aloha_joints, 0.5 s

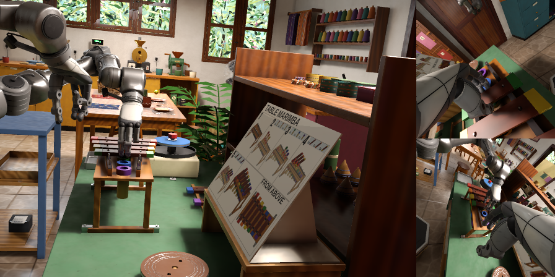R joints 113 51 -74 109 129 -56 -14, 504 58 336, -1 -1 -100, -8 100 -1, 50, tips 13 18 134, 25 84 135, 7 84 135, -11 44 71. L joints 64 107 -55 137 111 -46 -7, 473 328 198, 1 0 -100, -61 80 0, 35, tips 14 -25 134, 26 -76 135, 7 -76 135, -11 -47 60. Torso joints 602. Base. Camera 1225 -682 521, -42 88 -21, 89 44 9
[1.111, 1.864, -0.963, 2.393, 1.940, -0.801, -0.121, 0.34, 0.014, -0.025, 0.134, 0.026, -0.076, 0.135, 0.007, -0.076, 0.135, -0.011, -0.047, 0.060, 1.966, 0.881, -1.297, 1.900, 2.249, -0.977, -0.240, 0.48, 0.013, 0.018, 0.134, 0.025, 0.084, 0.135, 0.007, 0.084, 0.135, -0.011, 0.044, 0.071, 0.602, 0.000, 0.000, 0.000]

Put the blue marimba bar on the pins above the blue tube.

[1.155, 1.876, -0.913, 2.297, 2.072, -0.903, -0.213, 0.41, 0.013, -0.021, 0.134, 0.026, -0.079, 0.135, 0.007, -0.080, 0.135, -0.011, -0.045, 0.066, 1.966, 0.880, -1.297, 1.899, 2.249, -0.977, -0.240, 0.48, 0.013, 0.017, 0.134, 0.025, 0.085, 0.135, 0.007, 0.084, 0.135, -0.011, 0.043, 0.071, 0.602, 0.000, 0.000, 0.000]
